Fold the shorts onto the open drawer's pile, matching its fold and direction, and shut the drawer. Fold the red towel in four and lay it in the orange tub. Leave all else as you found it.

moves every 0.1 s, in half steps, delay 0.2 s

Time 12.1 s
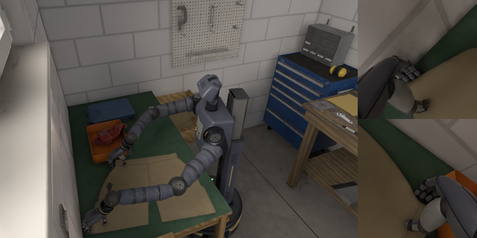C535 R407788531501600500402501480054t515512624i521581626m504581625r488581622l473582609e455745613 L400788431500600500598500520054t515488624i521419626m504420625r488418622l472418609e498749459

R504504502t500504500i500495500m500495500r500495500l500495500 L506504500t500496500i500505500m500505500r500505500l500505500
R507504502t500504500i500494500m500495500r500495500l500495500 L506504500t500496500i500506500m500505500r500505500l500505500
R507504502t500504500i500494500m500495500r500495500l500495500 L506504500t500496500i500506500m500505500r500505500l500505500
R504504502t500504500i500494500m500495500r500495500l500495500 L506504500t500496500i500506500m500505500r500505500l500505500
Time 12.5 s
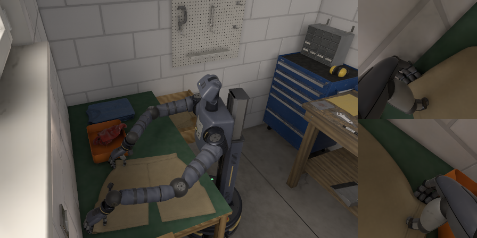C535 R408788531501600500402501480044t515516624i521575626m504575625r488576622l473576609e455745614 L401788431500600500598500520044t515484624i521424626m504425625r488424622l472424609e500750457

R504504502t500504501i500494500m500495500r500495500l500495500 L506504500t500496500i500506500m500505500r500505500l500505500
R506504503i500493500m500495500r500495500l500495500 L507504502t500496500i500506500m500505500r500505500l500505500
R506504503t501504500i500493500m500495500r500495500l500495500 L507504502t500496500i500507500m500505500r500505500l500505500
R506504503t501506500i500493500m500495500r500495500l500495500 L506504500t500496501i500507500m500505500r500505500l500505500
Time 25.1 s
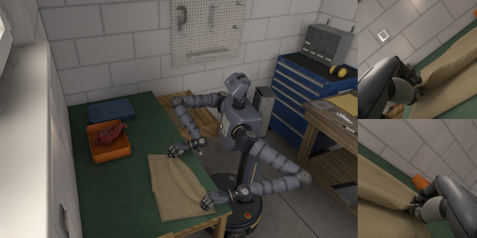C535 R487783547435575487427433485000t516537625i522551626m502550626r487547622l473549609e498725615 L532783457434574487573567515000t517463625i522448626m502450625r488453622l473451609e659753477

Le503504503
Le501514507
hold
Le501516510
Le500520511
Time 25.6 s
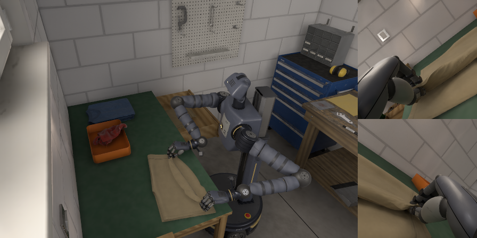C535 R487783547435575487427433485000t516537625i522551626m502550626r487547622l473549609e498725615 L532783457434574487573567515000t517463625i522448626m502450625r488453622l473451609e659754478

Le501522513
Le500526514
Rt503532485i497481491m503491495r500501500l499502500 Lt502469485i497520491m503508496r500498500l499498500
R500498500t501515493i499496498m502503498r499512502l497510502 L500498500t500486494i498504497m502497499r500493500l498492501e500512506
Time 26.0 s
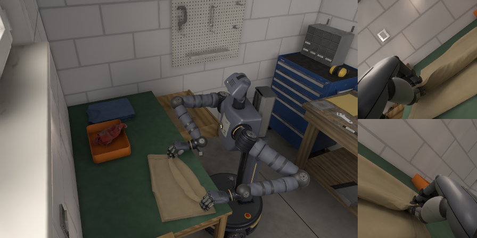C535 R487783547435575487427433485000t516537625i522551626m502550626r487547622l473549609e498725615 L532783458434574487573567515000t517463625i522448626m502450625r488453622l473451609e659758480

Rt500491499i500518501m501516500r499521501l497523502 Lt498510499i499484500m500479501r498476502l497478502
Rt499476500i500528500m501525499r500529500l500529500 L500496500t498523500i500476500m500473501r500470500l500471500
R500496503t499472500i499525499m501522499r501522499 Lt498527501i500477500m501478500r500475500
Rt499482500i499516498r501512499 L500496500t499518501i500483499m502487499r501488498
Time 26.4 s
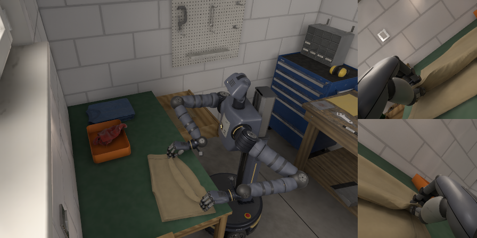C535 R487783547435575487427433485002t516538624i522554626m503556626r487557623l470558611e498725615 L532783457434574487573567515002t517462623i521445626m503444625r487445622l471443611e659761481

R500498500t500494500i499505499m500507500r500505499l501505499 Lt500506500i500493499m501495499r500495499l501495499
R501498499m500503500 L500498500
Rr500501500 Lr500499500
R500498500 L500498500
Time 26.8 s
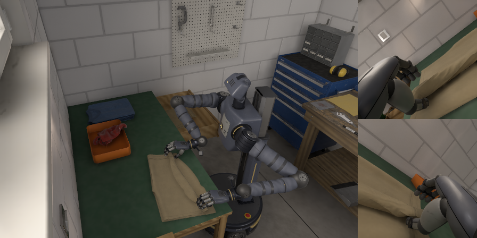C535 R487782548435575487427433485050t515514624i521580625m504578625r487579622l472580610e498724616 L532782457434574487573567515050t515486624i521421625m504421625r487421622l472420609e659760481

hold
R500498500 L499498501t500499500
Rt500501500 L499498501
R500498500 L500498500
L501498499499500499500
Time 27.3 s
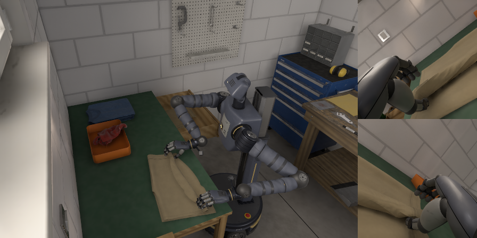C535 R487782547435575487427433485051t515514625i521580625m504580625r487580622l472582609e498724616 L532782457435574487573567515051t515486624i521420625m504421625r487420622l472419609e659760481

R501498501500500494500 L503498500500500494500
R504496502502500490500e500482506 L504498502502500490500
R508496503503500489500e503474500 L508496503503500489500
R513498502503500489500e504478496 L511496503503500489500
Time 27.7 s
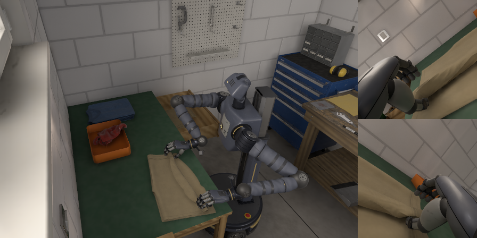C535 R487782547436576487426435485051t515514625i521580625m504580625r487580622l472582609e497724616 L532782457436575487574566515050t515486624i521420625m504421625r487420622l472419609e659760480

R516498502503500489500 L514498503503500489500
R516498502502500490500 L517498503503500489500e509462495
R515498505500500489500e501488504 L520498503500500489500e511452495
R518498505502500487500e503484503 L520498503500500489500e510452496
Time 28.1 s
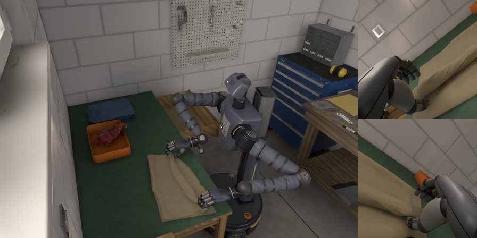C535 R490781548442581489421441484051t515514625i521580625m504580625r487580622l472582609e498719616 L534781458442581489579559516050t515486624i521420625m504421625r487420622l472419609e660755479

R518496505503500489500 L518498505502500490500e509456497
R518498505503500489500 L518498505503500489500e507460499
R518498505502500487500 L520498503502500487500
R518496505503500486500 L521496505502500487500
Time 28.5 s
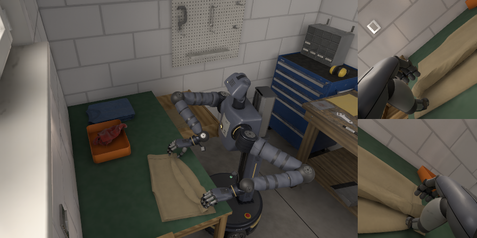C535 R494781549449586490416448483051t515514625i521580625m504580625r487580622l472582609e498717617 L539781459449585490584552517050t515486624i521420625m504421625r487420622l472419609e662745478

R521496505503500486500 L524496505503500486500
R525496506503500486500 L524498505503500486500
R525498506502500484500 L525498504503500489500
R525498506503500483500 L524496505503500489500
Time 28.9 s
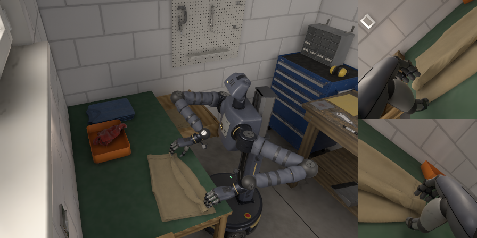C535 R498781550458590492412457482051t515514625i521580625m504580625r487580622l472582609e498717619 L544780460457590491588544517050t515486624i521420625m504421625r487420622l472419609e664735479

R522496506505500485500 L524496505503500486500
R520494503503500486500 L521496505503500486500
R517494501503500486500 L517496503502500487500
R514494500503500486500 L513494505502500487500
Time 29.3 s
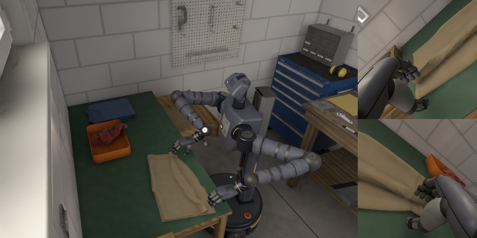C535 R504780551468595494407468481051t515514625i521580625m504580625r487580622l472582609e497717620 L549780461466594493592535518050t515486624i521420625m504421625r487420622l472419609e664724480

R510490499502500487500 L510490507503500489500
R507486499502500490500 L508486506502500490500
R506480500502500490500 L506480503502500490500e501494501
R506476500502500490500 L506474503503500492500e500498503
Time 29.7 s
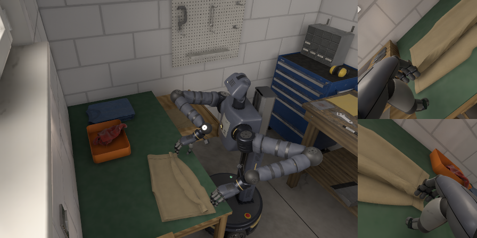C535 R507779551478597496404477481051t515514625i521580625m504580625r487580622l472582609e497717622 L553779462475597495595526519050t515486624i521420625m504421625r487420622l472419609e664717481

R503472497502500490500 L503470503503500492500e497492500
R503474497502500493500 L503476503502500493500
L501486501
R500496500
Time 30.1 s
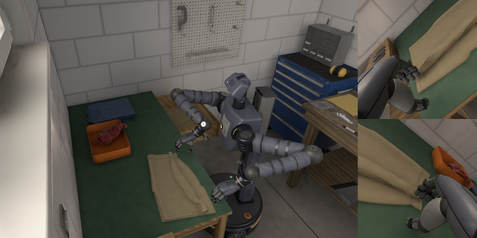C535 R509774551485599497403485481051t515514625i521580625m504580625r487580622l472582609e497714624 L554774462481598496596519519050t515486624i521420625m504421625r487420622l472419609e663716481

hold
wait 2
R500502500 L500502500
Re499498499 Le497488494
Re497494497 Le496480493
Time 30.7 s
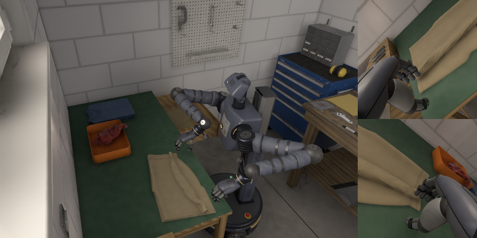C535 R509772551486599497403486481051t515514625i521580625m504580625r487580622l472582609e498713624 L554772463483598497597518519050t515486624i521420625m504421625r487420622l472419609e663715481

Re497488497 Le495476491
Re497486494 Le495476489
Re497484494 L500502503499500499500e495474489
R500502500e497484494 Le495476489
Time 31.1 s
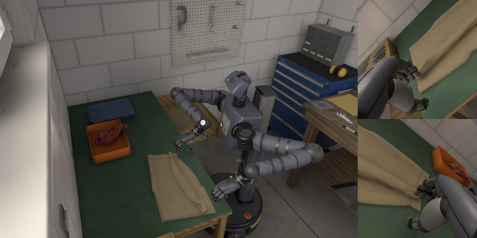C535 R509772551486599497403486481051t515514625i521580625m504580625r487580622l472582609e497712624 L554772463483598497596518519050t515486624i521420625m504421625r487420622l472419609e663712480

Re497486494 Le496480490
Re497484494 L500498500e496482490
Re497486494 Le497484491
Re499486496 Le497488491
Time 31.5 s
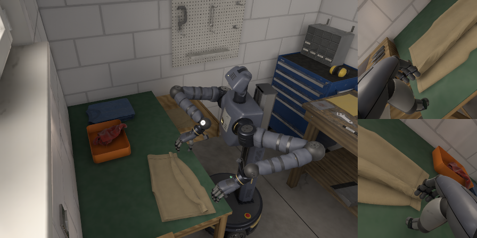C535 R509772551486599497403486481051t515514625i521580625m504580625r487580622l472582609e497709622 L554772463483598496597517519050t515486624i521420625m504421625r487420622l472419609e662707478

R500500500e499486496 Le500490492
R500498500e500484494 Le499490490
Re500484494 L501498501e499490493
hold
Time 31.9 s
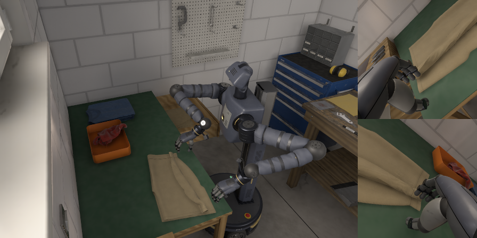C535 R509772551486599497403486481051t515514625i521580625m504580625r487580622l472582609e496706621 L554772463483598496597517519050t515486624i521420625m504421625r487420622l472419609e661704476

Re500494497 Le499498499
hold
hold
hold
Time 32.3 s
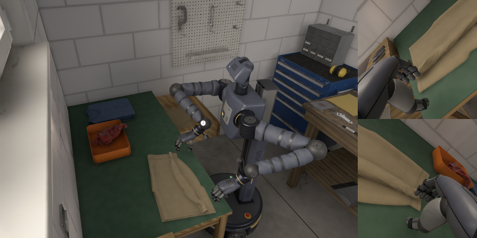C535 R509772551486599497403486481051t515514625i521580625m504580625r487580622l472582609e496704620 L554772463483598496597517519050t515486624i521420625m504421625r487420622l472419609e661703475

hold
hold
R500498503 L499498501
L496498501 B500500502
R500498503 B500500504
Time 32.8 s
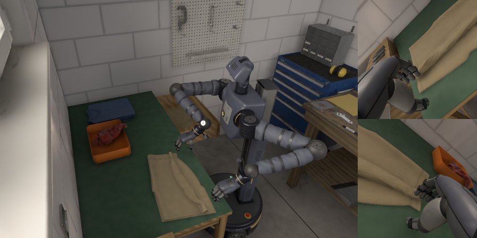C535 R509772551486599497403486481051t515514625i521580625m504580625r487580622l472582609e496703620 L554772463483599496597517519050t515486624i521420625m504421625r487420622l472419609e661702475

R500500503 L496500501500502500500 B500500507
R498500504500502500500 L496500501 B500500508
R497500506 L493500504500502500500 B500500510
R495500510500504500500 L489500505500502500500 B500500511
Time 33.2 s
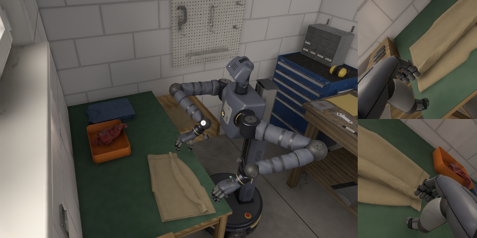C535 R509772550486599497403486479051t515514625i521580625m504580625r487580622l472582609e496703620 L555772463483599496597517520050t515486624i521420625m504421625r487420622l472419609e662703475

R495500513500504500500 L486500508500504500500 B500500513
R495500515500504500500 L483500508500504500500 B500500514
R495498515500504500500 L480500508500504500500 B500500515
R494498517500506500500 L477498508500506500500 B500500516
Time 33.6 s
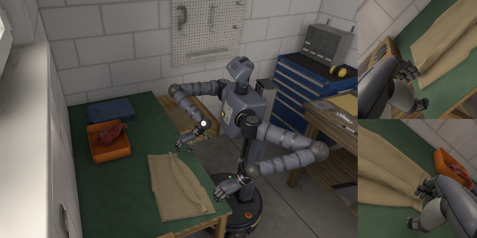C535 R509772549486599497403486479051t515514625i521580625m504580625r487580622l472582609e494703617 L557772462483599496596517521050t515486624i521420625m504421625r487420622l472419609e663704475

R494500520500506500500 L476498509500506500500 B500500518
R492500521500506500500 L474500511500506500500 B500500519
R492500521500506500500 L473500512500506500500 B500500520
R492500524501508499500 L470500512500508500500 B500500521
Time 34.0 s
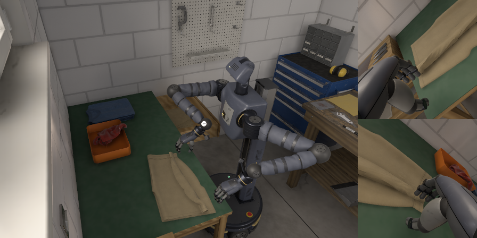C535 R510772548486599497404486478051t515514625i521580625m504580625r487580622l472582609e492703615 L558772461483599496596517522050t515486624i521420625m504421625r487420622l472419609e665706473

R492500527501508499500 L468500513500508500500 B500500522
R491500528500508500500 L466500513500508500500 B500500523
R491500528500508500500 L464498514501508501500e471514469 B500500524
R488500528500510500500 L463498516500508500500e471512467 B500500524
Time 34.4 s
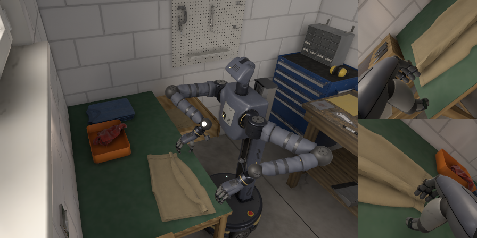C535 R510772547487599497404487477051t515514625i521580625m504580625r487580622l472582609e489703612 L559772461484599496596517523050t515486624i521420625m504421625r487420622l472419609e667708471

R489500529500510500500 L461500514500510500500e467512465 B500500524
R488500531500510500500 L460500516500510500500 B500500525
R488500531500510500500 L460500516500510500500 B500500525
R489500532500510500500 L460500516500510500500 B500500525
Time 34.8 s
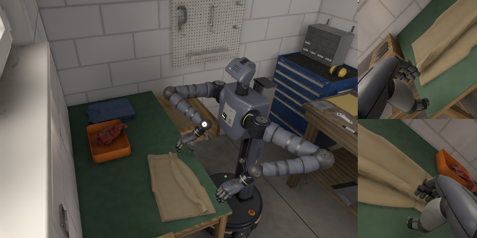C535 R510772547487599496404486477051t515514625i521580625m504580625r487580622l472582609e486703608 L559772461483599496596517523050t515486624i521420625m504421625r487420622l472419609e669711468

R489500532501510501500 L460500516500510500500 B500500525
R489500532501508501500 L460498516500508500500 B500500525
R489500532500508500500 L459498514500508500500 B500500525
R488500531500510500500 L459500514500510500500 B500500524
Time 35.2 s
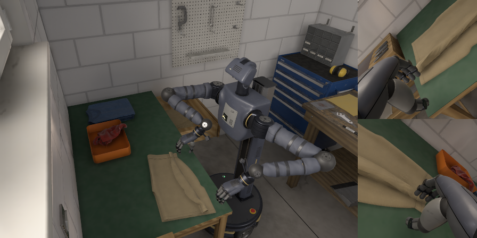C535 R510772547486599497404486477051t515514625i521580625m504580625r487580622l472582609e483703604 L560772461484599496596517523050t515486624i521420625m504421625r487420622l472419609e669711465

R488500531500510500500 L460500516500510500500 B500500523
R488500531500510500500 L460500516499510501500 B500500523
R488500531500510500500 L460498516499510501500 B500500522
R489500529500510500500 L463498516500508500500 B500500521
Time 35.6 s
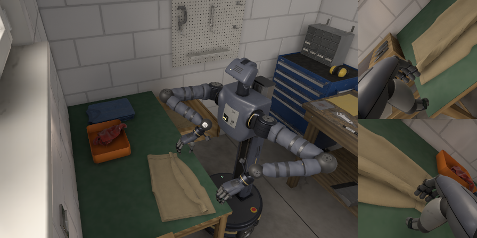C535 R510772547486599496404486476051t515514625i521580625m504580625r487580622l472582609e481703600 L560772461484599496596517524050t515486624i521420625m504421625r487420622l472419609e669710461

R491500528501508499500 L464500514500508500500 B500500520
R491500528501508499500 L466500513501508501500 B500500519
R491500525500508500500 L467500512501508501500 B500500518
R491500525500508500500 L468500513500508500500 B500500517
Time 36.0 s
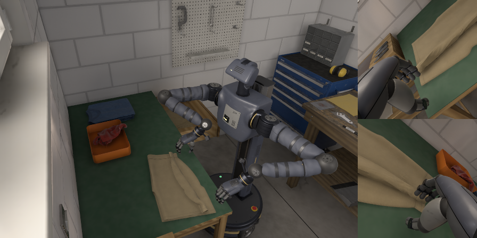C535 R510772547487599497404487477051t515514625i521580625m504580625r487580622l472582609e478703597 L559772461483599496596517523050t515486624i521420625m504421625r487420622l472419609e668709459

R492500524500508500500 L470500512500508500500 B500500516
R492500521500506500500 L471498510500506500500 B500500514
R492500521501506501500 L474498511500506500500 B500500512
R494500520501506501500 L476500509500506500500 B500500510
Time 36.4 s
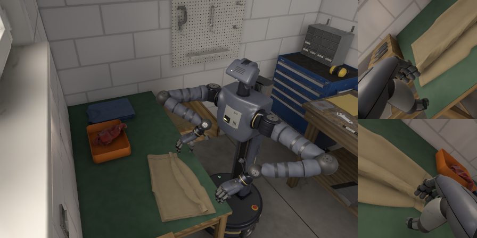C535 R510772547487599496404486478051t515514625i521580625m504580625r487580622l472582609e476704595 L558772461483599496596517523050t515486624i521420625m504421625r487420622l472419609e667708457

R494500517500504500500 L480500508500506500500 B500500509
R494500514500504500500 L483500508 B500500508
R495498513500504500500 L486500508500504500500 B500500506
R498500510 L489500505 B500500504
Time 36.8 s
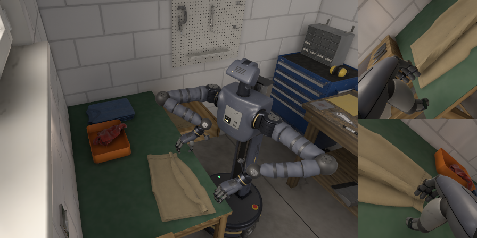C535 R510772549487599497403486478051t515514625i521580625m504580625r487580622l472582609e475704594 L557772462483599496596517521050t515486624i521420625m504421625r487420622l472419609e665707456

R497500508500502500500 L490500504500502500500
R497500506500502500500 L491500503499502501500
R498500504500502500500 L493500501
R498500504 L496500501
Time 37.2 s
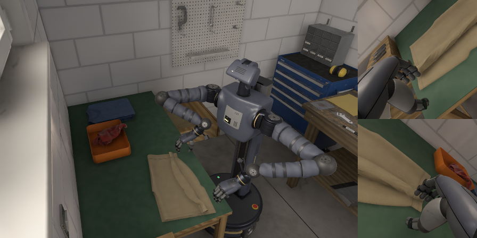C535 R509772550486599497403486479051t515514625i521580625m504580625r487580622l472582609e475704594 L556772462483599497596517521050t515486624i521420625m504421625r487420622l472419609e664707455

L497498503
L499498501
hold
hold
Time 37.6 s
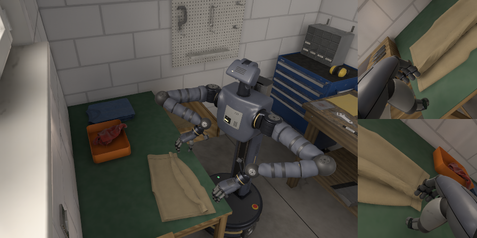C535 R509772550486599497403486480051t515514625i521580625m504580625r487580622l472582609e474704595 L555772463483598496596518520050t515486624i521420625m504421625r487420622l472419609e663707455

R497498497t500497500i500502500m500502500r500503500l500503500e500492500 L491498503t500503500i500498500m500497500r500497500l500497500
R495498491500500497500t500489500i500511500m500511500r500511500l501507500e503478497 L480498508500500497500t500511500i500489500m500489500r500489500l500489499
R489496486502500496500t500485500i500514500m500514500r500515500l501510498e501472501 L463496513500500494500t500515500i500486500m500485500r500485500l500486497
R484494480500500494500e501472507 L450496517502500493500
R480496475502500493500l500506498 L443496518502500493500m500494500
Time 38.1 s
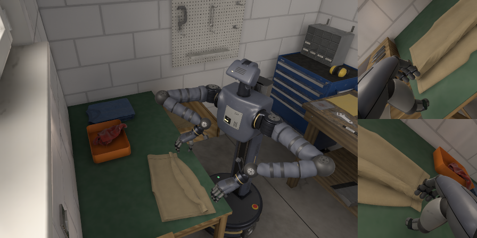C535 R509772549487599497403487480057t515511625i521583625m504583625r487583622l472585610e474702594 L553772463484599496596517520056t515489624i521417625m504417625r487417622l472414609e660707453

R480496473502500493500 L440496521503502492500
R480496473502502493500 L440496524503502492500
R481498474502502493500 L441498522500500492500
R482500473500500492500 L443500521500500492500
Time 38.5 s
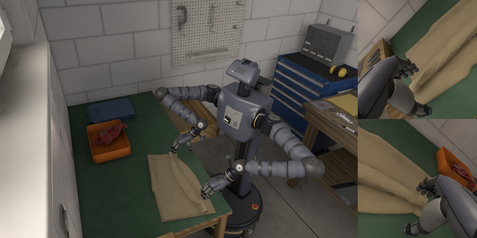C535 R505771544492600498402492480080t515499625i521594625m504594625r487595622l473593608e474698596 L542771467489599498597511520079t515501624i521406625m504406625r487405622l473407608e645705448

R481502471500500492500 L444502520503500492500
R480508470502500493500 L444510522503500492500e418492500
R480518470502500493500 L444518522502500490500e418494503
R481526471500500492500 L448524521502500490500e423500506
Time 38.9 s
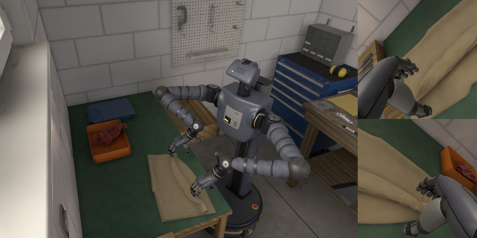C535 R501771539498600499402497480080t515499625i521594625m504594625r487595622l472595607e474697598 L530771472496600499598504520080t515501624i521406625m504406626r487405622l473407608e628703446

R484528474500500492500 L456528517500500492500e432506509
R491532484500500494500 L473532512500500494500
R496534493500500497500e499532499 L486534505502500496500
R497532497 L496534501
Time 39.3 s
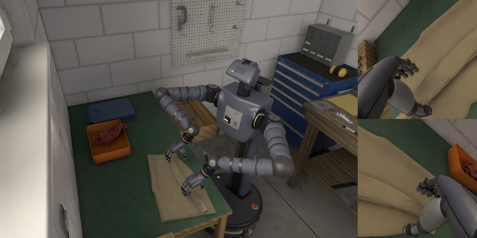C535 R497776532503600501402504481080t515499625i521594625m504594625r487595622l472595607e474700597 L519776476503600501598497520080t515501624i521406625m504405626r487405622l473407608e611703447

R497532500 L499532501
R499526501500500500500 L500524500
R501518501 L500516500
L501508499
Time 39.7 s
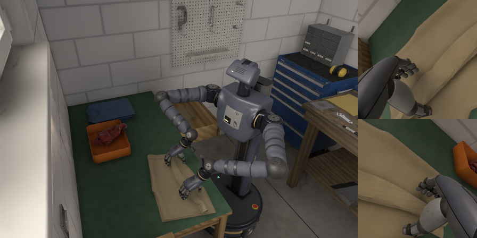C535 R496783531505600501402505481080t515499625i521594625m504594625r487595622l472595607e474705597 L517783477505600501598495520080t515501624i521406625m504405626r487405622l473407608e607707448

hold
hold
L500500500
R500500500
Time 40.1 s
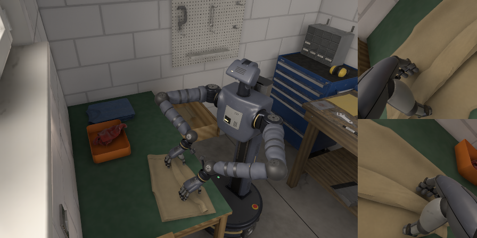C535 R496785531505600501402505480080t515499625i521594625m504594625r487595622l472595607e474707596 L517785477505600501598495520080t515501624i521406625m504405626r487405622l473407608e607708448

R503500500 L503500500
R506500500 L507500502
R510500502 L511500503
R514500503 L517500503
R518500505 L521500505
R521500505 L525500506
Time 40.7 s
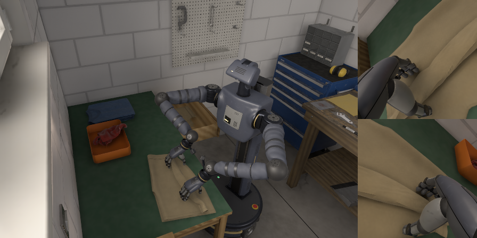C535 R497786532505600501402505481080t515499625i521594625m504594625r487595622l472595607e474707596 L518786477505600501598495520080t515501624i521406625m504405626r487405622l473407608e608708448

R523500504 L528500506
R524498505 L528498506
R524500505 L528500506
R524500505 L528500506e520496498
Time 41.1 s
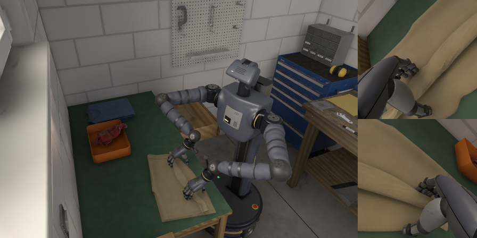C535 R502786532505600501402505480080t515499625i521594625m504594625r487595622l472595607e475708594 L523786478505600501598495520080t515501624i521406625m504405626r487405622l473407608e613709447

R524500505 L528500504e520492498
R522500506 L527498505
R524502505 L528500506
R524500505 L528500506
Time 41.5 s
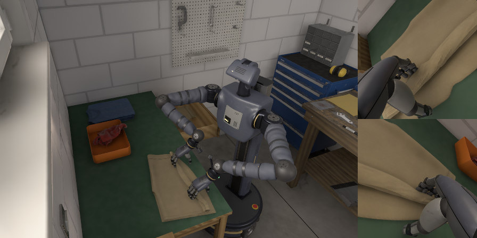C535 R507785533505600501402505481080t515499625i521594625m504594625r487595622l472595607e475709591 L529785479505600501598495520080t515501624i521406625m504405626r487405622l473407608e617708446

R524500505 L530502505
R523500504 L528500506
R523500504 L528500506
R522500506 L528500506
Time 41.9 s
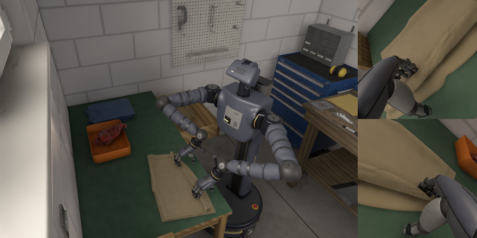C535 R512786535505600501402505481080t515499625i521594625m504594625r487595622l472595607e476710588 L535785481505600501598495520080t515501624i521406625m504405626r487405622l473407608e623708446

R524500505 L528500504
R524500505 L527500505
R523500504 L528500506
R521500505 L525500506
